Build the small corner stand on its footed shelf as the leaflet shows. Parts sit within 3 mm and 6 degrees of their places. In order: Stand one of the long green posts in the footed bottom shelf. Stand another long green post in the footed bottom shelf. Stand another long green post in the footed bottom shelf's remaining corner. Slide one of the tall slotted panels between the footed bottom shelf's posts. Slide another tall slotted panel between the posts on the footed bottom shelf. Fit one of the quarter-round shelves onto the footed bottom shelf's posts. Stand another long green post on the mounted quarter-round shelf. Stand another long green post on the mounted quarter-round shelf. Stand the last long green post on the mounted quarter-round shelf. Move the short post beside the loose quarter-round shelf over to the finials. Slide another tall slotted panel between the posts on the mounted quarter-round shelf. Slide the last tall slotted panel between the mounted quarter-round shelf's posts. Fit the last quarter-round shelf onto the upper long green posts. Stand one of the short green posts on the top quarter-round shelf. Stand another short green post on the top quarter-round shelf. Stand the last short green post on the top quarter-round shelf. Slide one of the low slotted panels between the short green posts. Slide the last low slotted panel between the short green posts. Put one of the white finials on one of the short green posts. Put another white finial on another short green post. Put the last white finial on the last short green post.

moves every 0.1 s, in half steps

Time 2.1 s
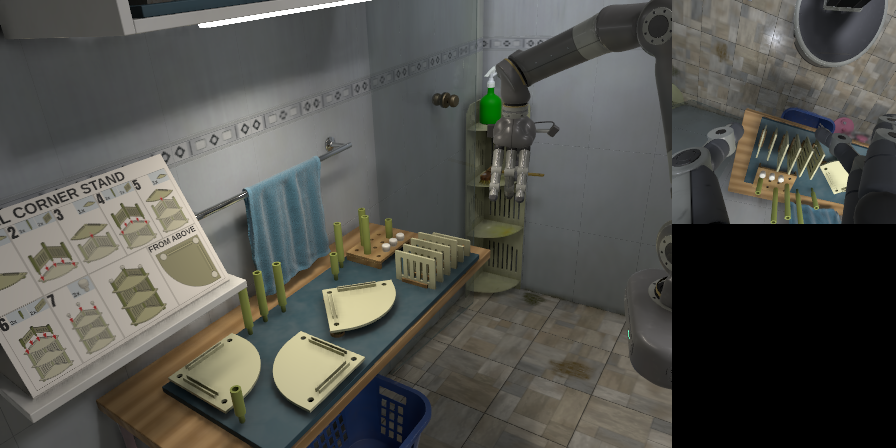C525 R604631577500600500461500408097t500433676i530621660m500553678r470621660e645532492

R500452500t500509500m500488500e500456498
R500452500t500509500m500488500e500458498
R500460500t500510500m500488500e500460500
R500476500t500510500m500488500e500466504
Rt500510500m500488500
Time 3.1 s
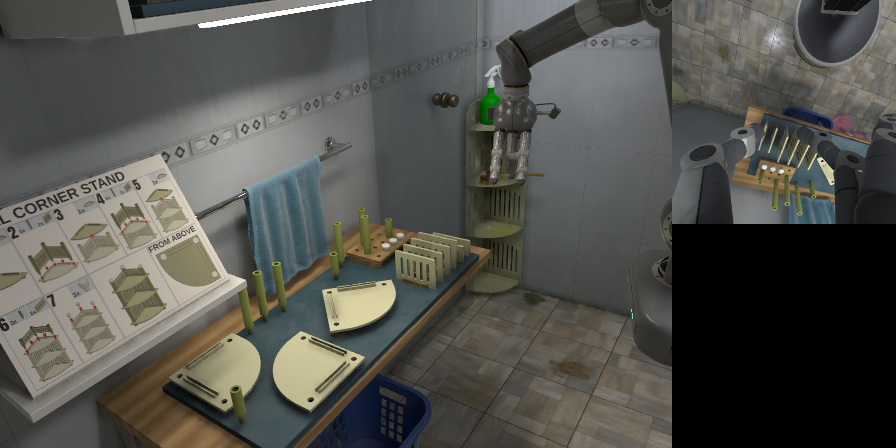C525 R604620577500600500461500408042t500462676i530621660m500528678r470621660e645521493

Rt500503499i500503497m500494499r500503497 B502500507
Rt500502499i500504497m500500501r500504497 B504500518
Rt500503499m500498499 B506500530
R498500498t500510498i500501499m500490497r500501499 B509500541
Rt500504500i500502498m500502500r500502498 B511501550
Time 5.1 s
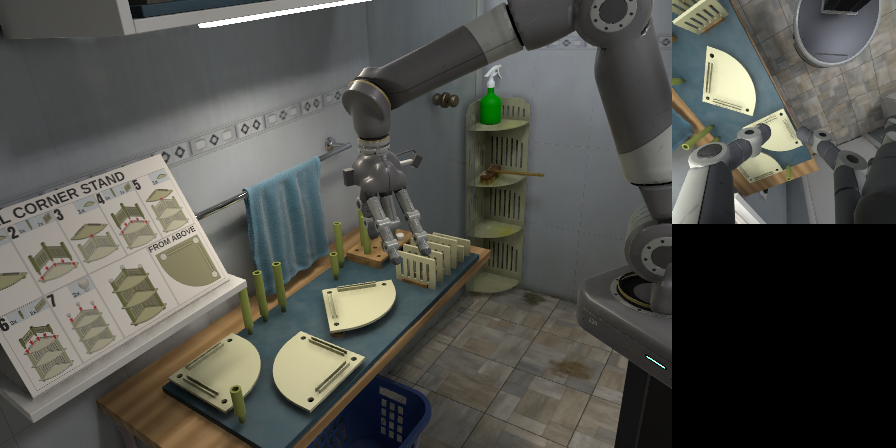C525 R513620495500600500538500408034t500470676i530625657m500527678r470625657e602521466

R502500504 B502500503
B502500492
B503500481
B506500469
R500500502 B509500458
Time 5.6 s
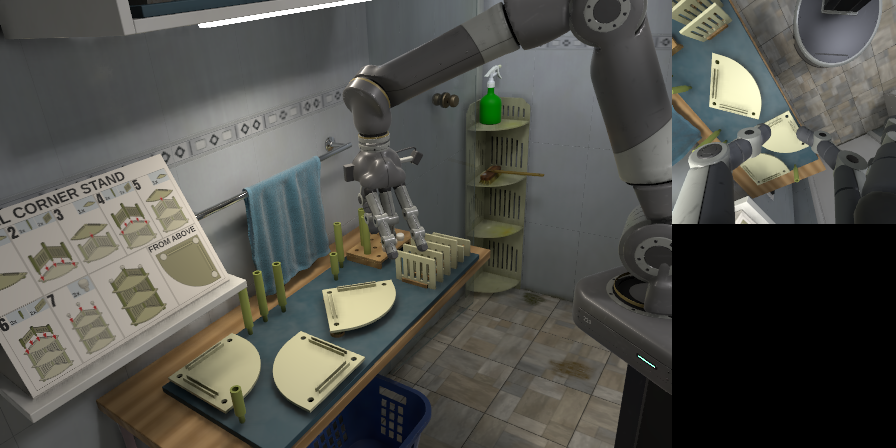C525 R514620503500600500533500406034t500470676i530625657m500527678r470625657e601520467

B511500449
R500500502 B512500441
B514499434
R500500502 B515499428
B516499425
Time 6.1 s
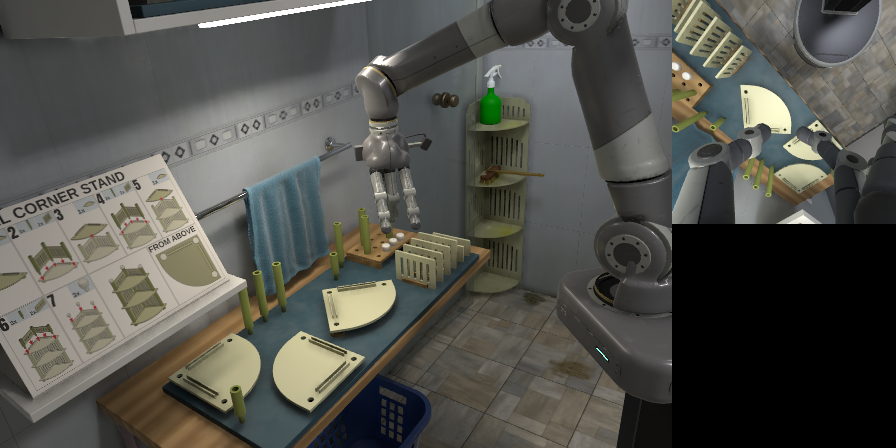C525 R521620531500600500509500400034t500470676i530625657m500527678r470625657e598521474

B516499422
B516499421
B516499422
B516499425
B515499430
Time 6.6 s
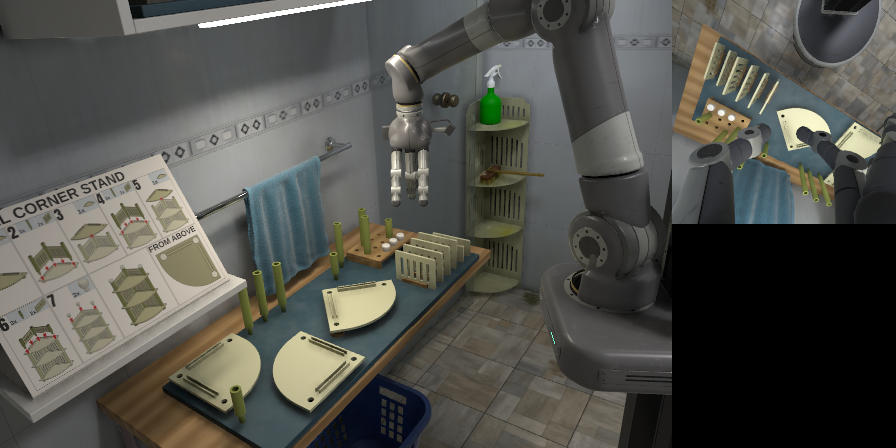C525 R539620561500600500480500402034t500470676i530625657m500527678r470625657e596521485

B514499435
B512499442
B510500452
B509500462
B507500472
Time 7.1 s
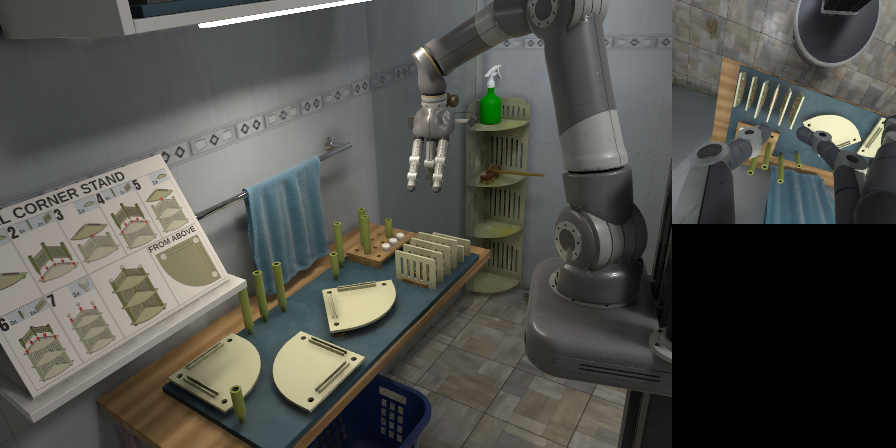C525 R555620577500600500462500408034t500470676i530625657m500527678r470625657e597521492

R498500498 B504500482
R498500498
hold
hold
hold
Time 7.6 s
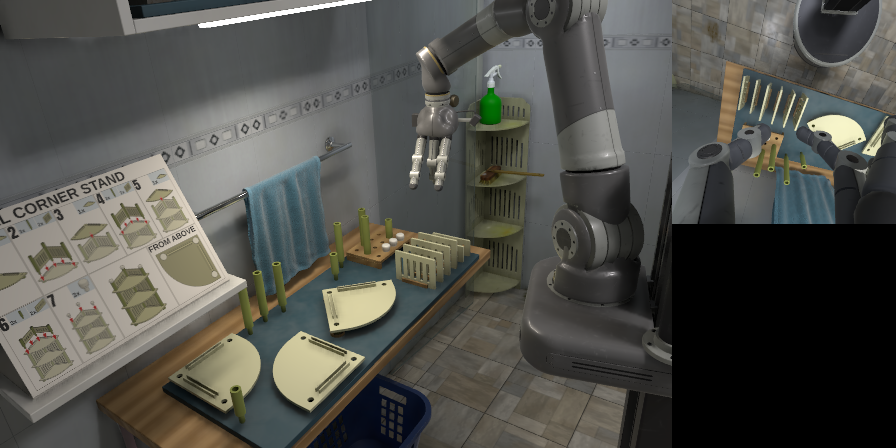C525 R557620578500600500460500408034t500470676i530625657m500527678r470625657e597521493

hold
R475500508500500502500
R447502517502500504500
R426516525505500510500
R416528528505500514500
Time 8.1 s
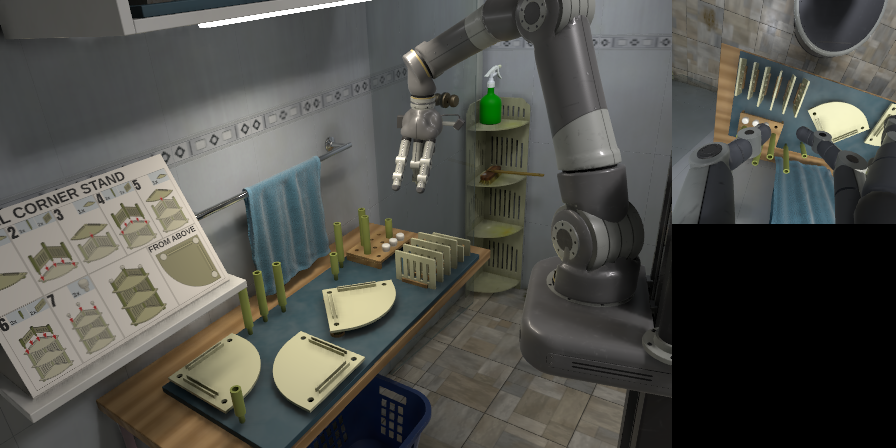C525 R544622582495600502460500408034t500470676i530625657m500527678r470625657e594522498

R414534528508498517500
R416536530508498517500
R416538528508500517500
R414538528510500519500
R414540528510500519500
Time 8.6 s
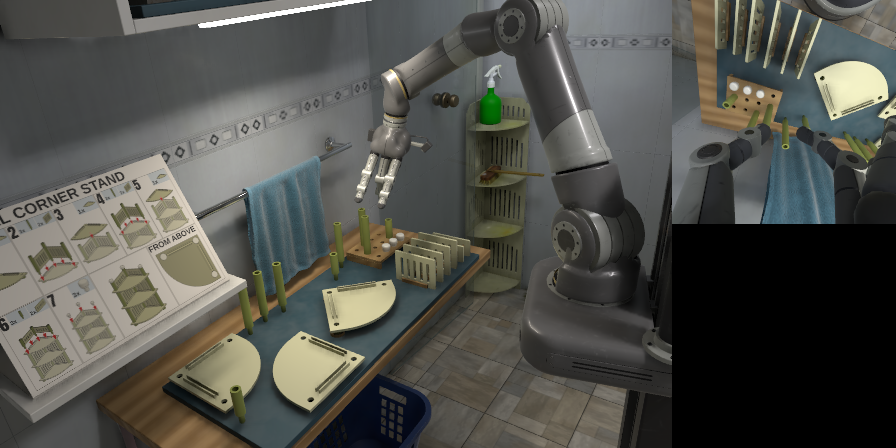C525 R521633590480598508461500408034t500470676i530625657m500527678r470625657e588528508

R416538528510500519500
R414540530508498519500
R414540530508498519500
R416542528510500517500
R420544525510500517500
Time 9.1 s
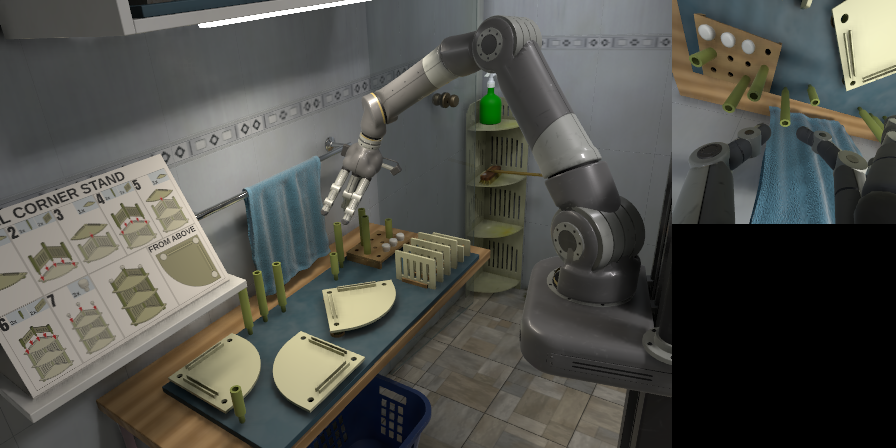C525 R497644598466593514461500408034t500470676i530625657m500527678r470625657e580537519

R436544520507498513500
R455540516
R477522510502500504500
hold
R502498500
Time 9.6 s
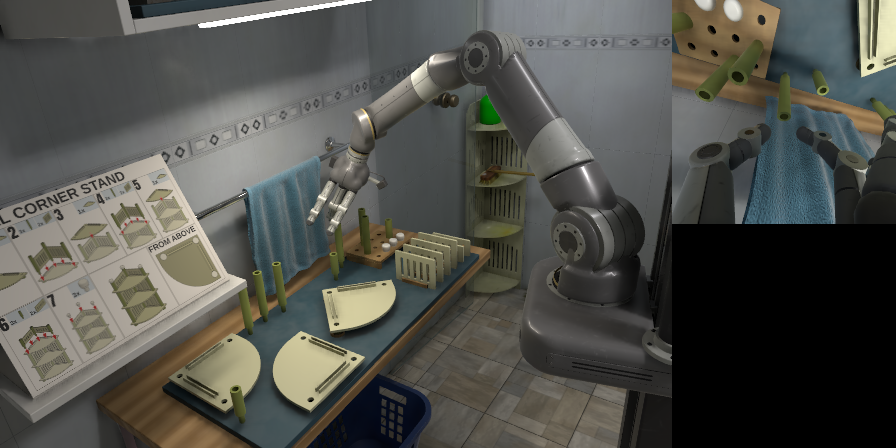C525 R489651601462591516462500408034t500470676i530625657m500527678r470625657e575544525

hold
R500504500
R500518500500500502500
R500532500t500504500m500496500
R500536500t500502500i500499501m500497500r500499501
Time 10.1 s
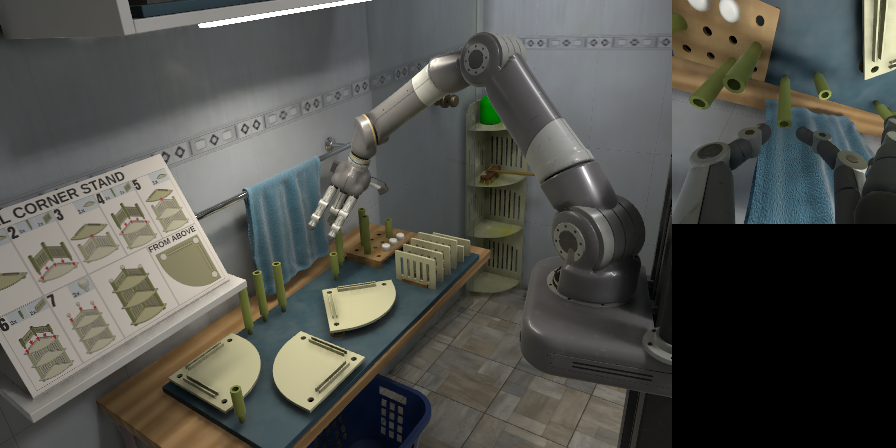C525 R489654601461591516462500408033t500471676i530625657m500527678r470625657e576545526

R498532500t500505499i500494505m500492498r500494505
R500528500t500501500i500499500m500499500r500499500
R500524500t500503499i500499501m500496499r500499501
R500516500t500501500i500504497m500501501r500504497
R500504500t500502500i500501499m500498500r500501499
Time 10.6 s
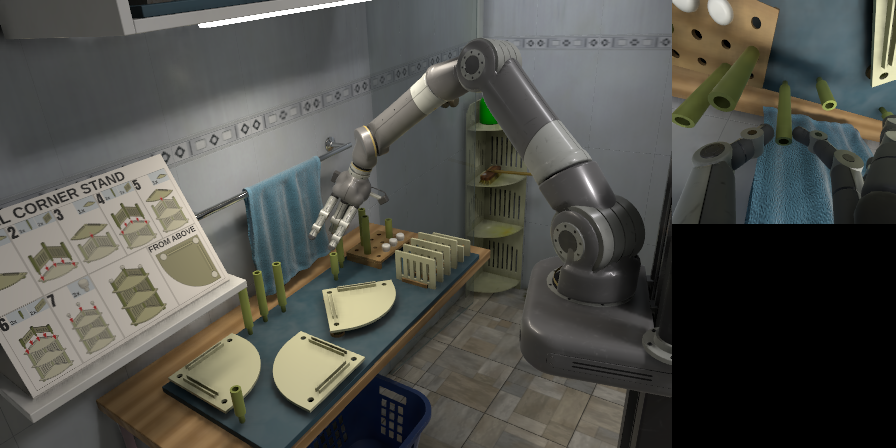C525 R489662601461590516462500408024t500475675i530624657m500522677r470624657e575548529

Rt500504499i500495504m500494498r500495504
Rt500500501i500500499m500499500r500500499
Rt500502500i500499501m500496499r500499501
Rt500505499i500494505m500493498r500494505
Rt500507498m500490497
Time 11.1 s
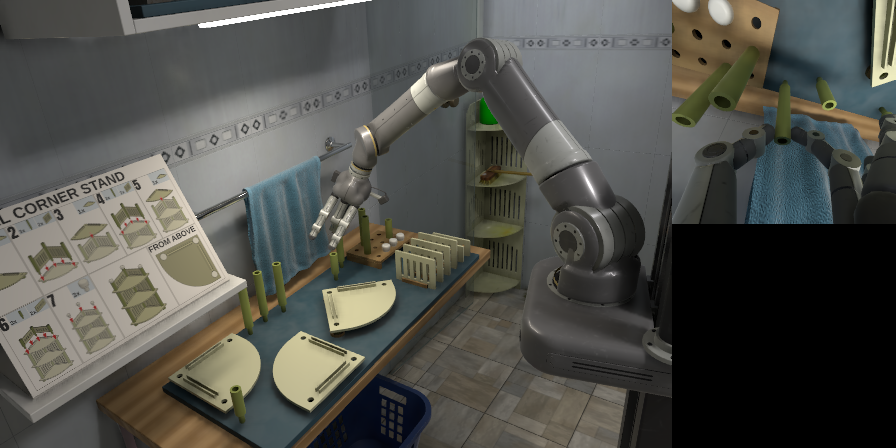C525 R489661601461590516462500408017t500477675i530619661m500517676r470619661e575548529

R500498500i500492506r500492506
R500486500t500506498i500492506r500492506
R500472500i500492505r500492505
R500464500i500492505r500492505
R500468498t500506498i500492505r500492505
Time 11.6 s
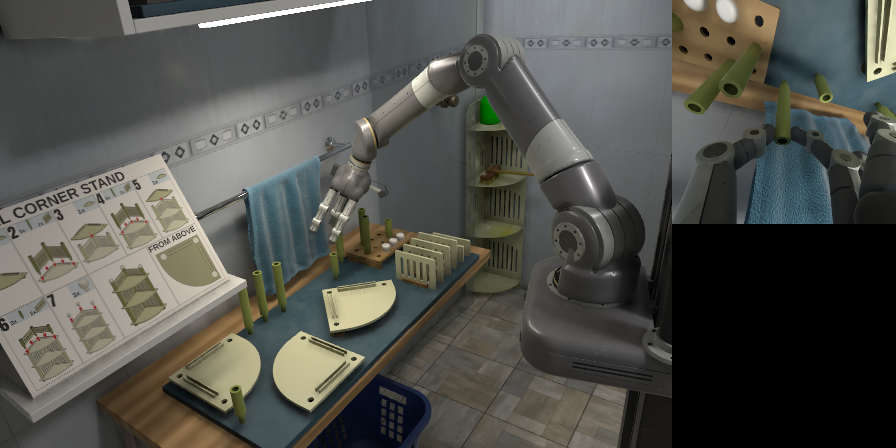C525 R489656601461590516462500408016t500477675i530607670m500517676r470607670e575546527

R500480500i500492505r500492505
Ri500492505r500492505
R500500500i500493504r500493504
hold
R502496496
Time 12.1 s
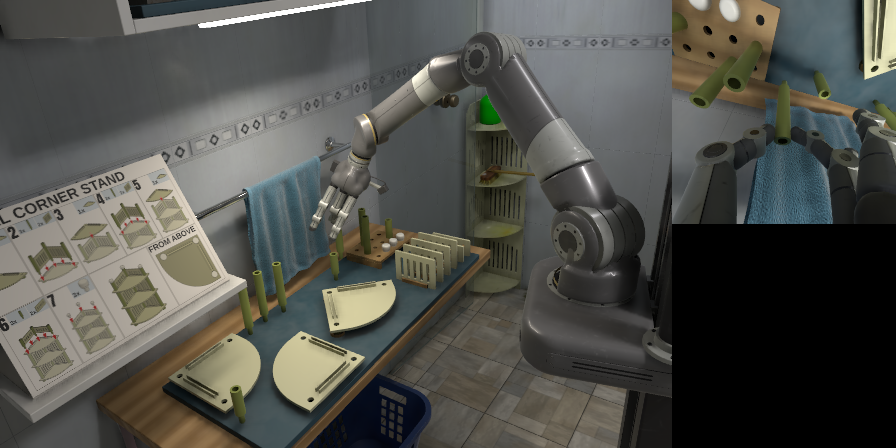C525 R489654601461590516462500408016t500477675i530598675m500517676r470598675e576545526

R506486479
R514476459500498500500i500499500m500493498
R524474434502494500500t500505499r500499500
R529482419500492500500i500499500m500494498
R528488413498490500500t500504499i500498500r500499500
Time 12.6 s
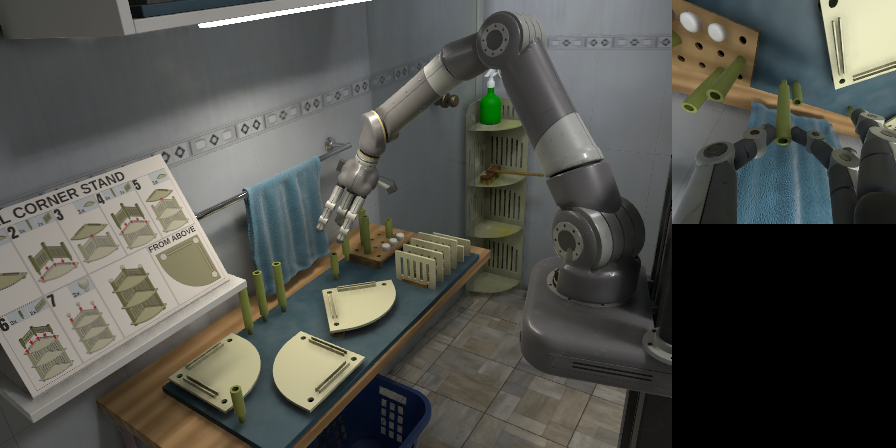C525 R494649585459590515466500406016t500478675i530596676m500517677r470596676e582536518

R524492411498490500500m500493498r500498500
R510490409500490500500
R492488410500490500500
R463488423498490500500
R440492439498490500500
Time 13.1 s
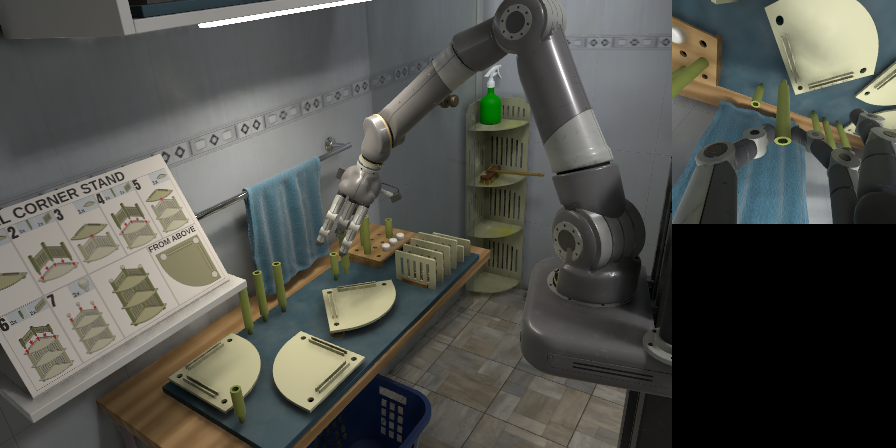C525 R491646563458590511475500403016t500478675i530594676m500517677r470594676e586528506

R434502456498492498500
R443510469
R466512483500498500500
R488506495500498502500
hold
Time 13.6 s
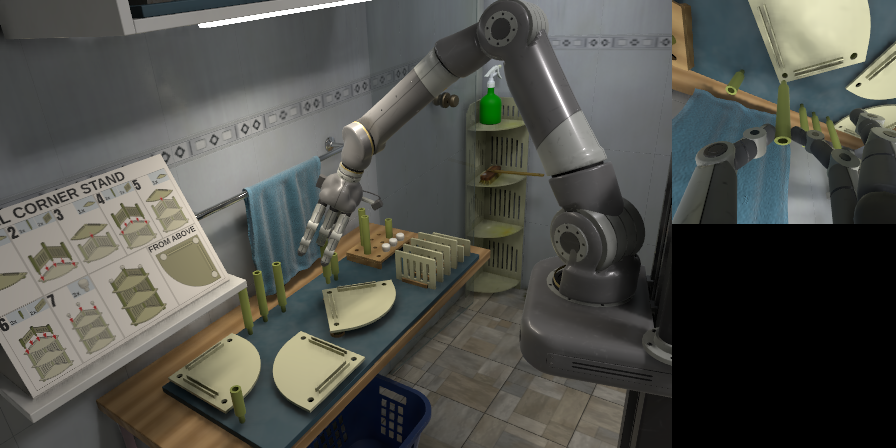C525 R481648557458590510478500403016t500478675i530594676m500517677r470594676e579530506

R500502500
R500502498
hold
hold
hold
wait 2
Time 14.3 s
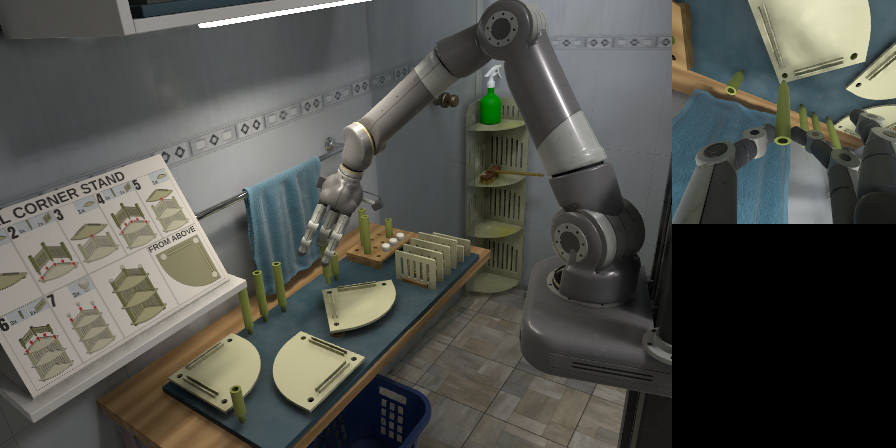C525 R481648557457590509478500402016t500478675i530594676m500517677r470594676e579530507

R500506498
R500514496
R500522498
R500526500
R500526500
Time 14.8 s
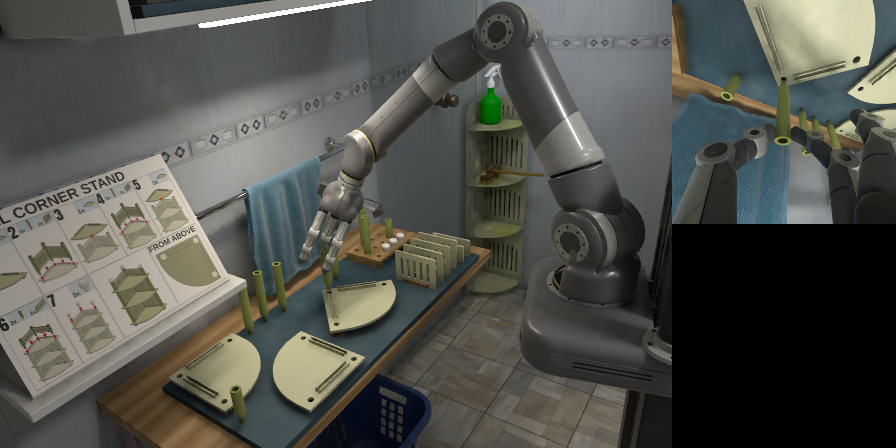C525 R481653556457590509478500402016t500478675i530594676m500517677r470594676e578531508

R502524500
R502520500
R500518500
R500512500
R500508500
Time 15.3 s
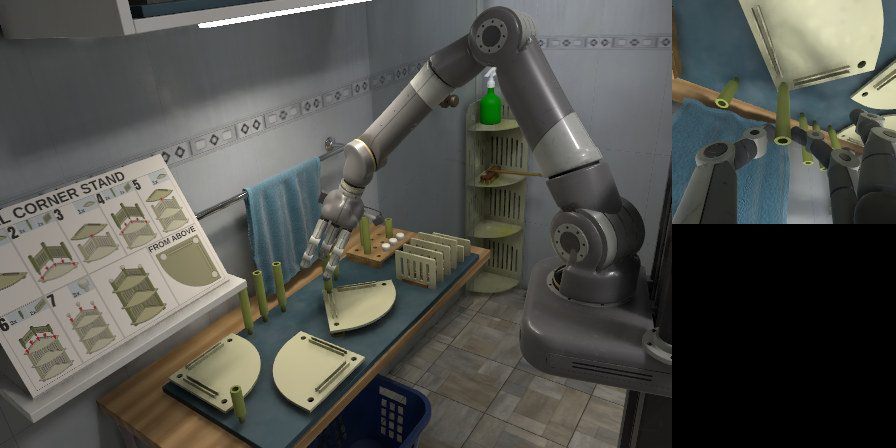C525 R481658556457590509478500402016t500478675i530594676m500517677r470594676e576533511

hold
hold
hold
R502508500
R502516500t500503499m500495498
R500514500t500501500m500498500
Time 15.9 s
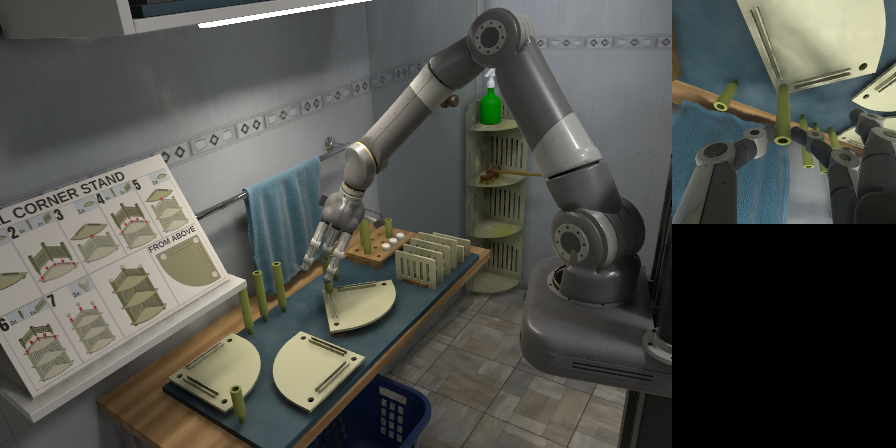C525 R481660556457590509478500402016t500478675i530594676m500517677r470594676e576534512

R498506500t500499500m500501500
Rt500498500m500502500
Rt500496500m500503500
Rt500495500m500504500
Rt500495500i500514493m500507500r500514493
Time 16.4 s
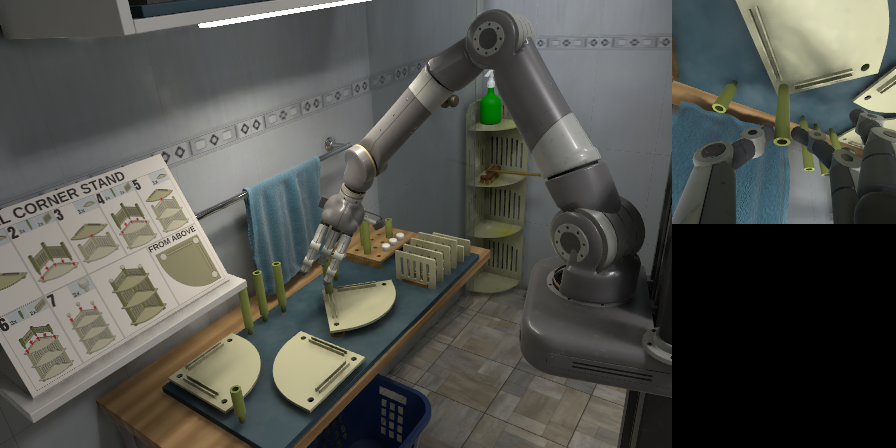C525 R481661556457590509478500402022t500475676i530594676m500520677r470594676e575534512

Ri500517491r500517491
Ri500521488m500505501r500521488
R500496500i500515490r500515490
R502476500i500512491r500512491
R498456500i500508493r500509493
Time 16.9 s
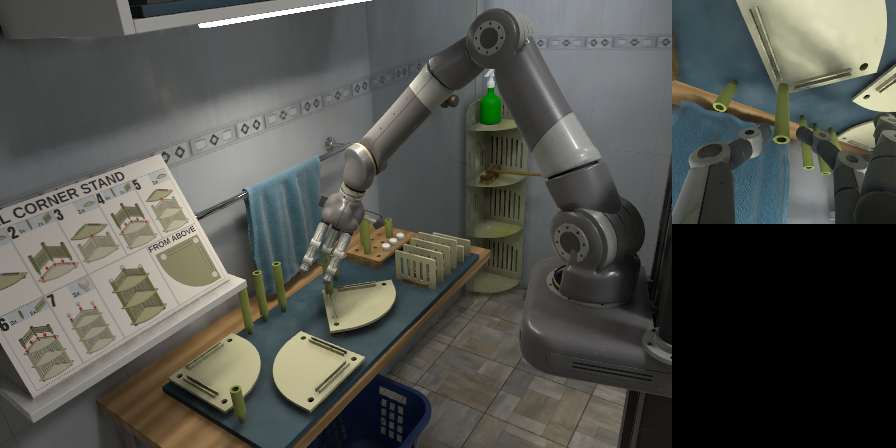C525 R481659556457590509478500402033t500471676i530618662m500527678r470618662e576534511

R482446496i500506495
R461452489500496498500e484492475
R434466484500494498500
R414482478500494500500
R406494476500492500500
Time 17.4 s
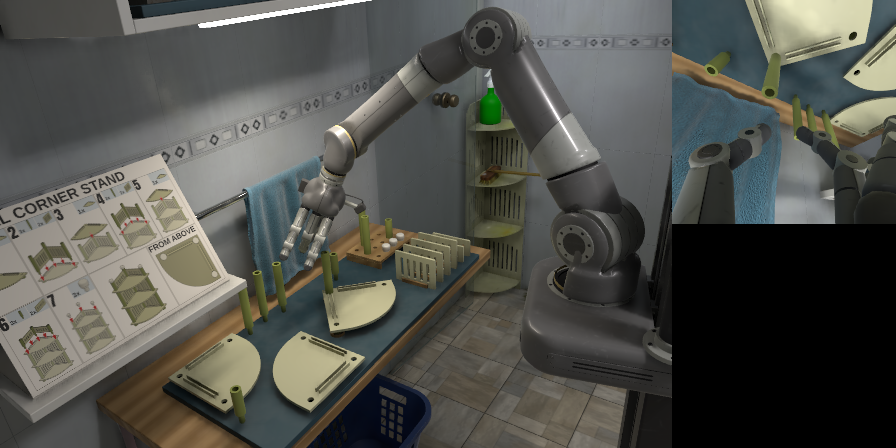C525 R467648553458590508481500402033t500471676i530625657m500527678r470624657e570533507

R409500476500492498500
R428510482502494500500
R447518487502496502500
R473514492
hold
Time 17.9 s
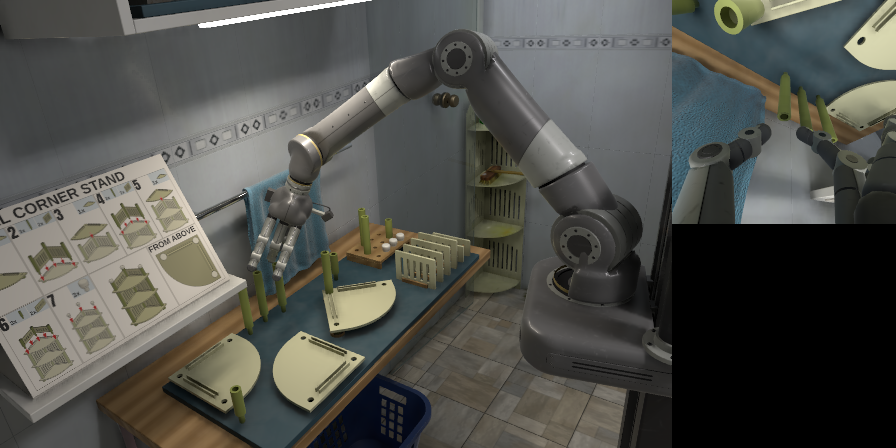C525 R450651549458591506486500401033t500471676i530625657m500527678r470624657e558541509

hold
R502500500500500500500
R500500500
hold
R500502500
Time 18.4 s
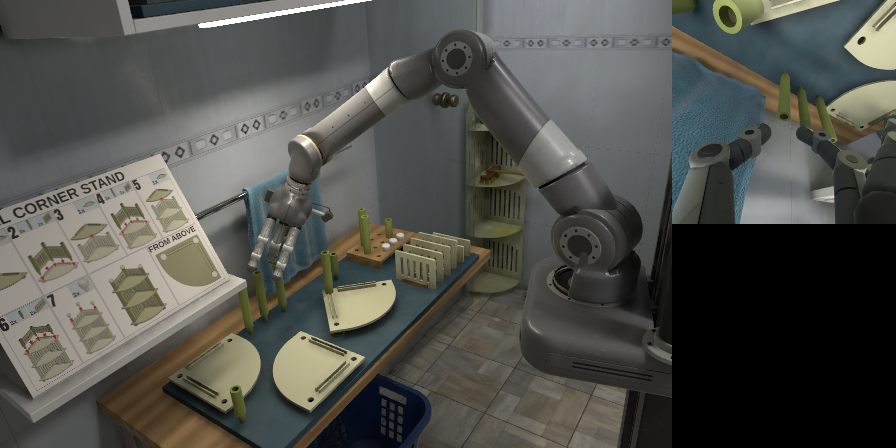C525 R450651548458591506486500401033t500471676i530625657m500527678r470624657e558541509

R500518500
R500532500t500504500m500496500
R500536500t500502500i500499501m500496499
R502530500t500505499i500495505m500492498r500497502
R502528500t500501500i500501500m500499500r500500499
